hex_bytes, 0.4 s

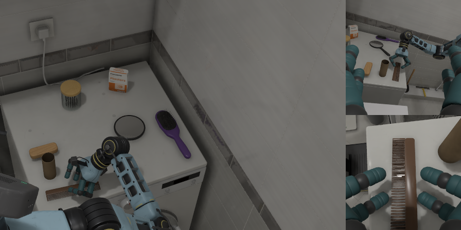R -174 1493 952, -63 75 -22, -32 1 95, 37, tips 19 -27 111, 19 27 111, -19 27 111, -19 -27 111. L -505 1190 881, 94 9 34, 35 -28 -89, 112, tips 19 66 131, 19 -66 131, -19 -66 131, -19 66 131. Camera 1521, 8 75 65, 99 -11 0

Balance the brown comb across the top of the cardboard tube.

7CF7FC872800800800A9D8008008008008008008008008008008008008008017FC800800800000800800800800800800800800800800800800
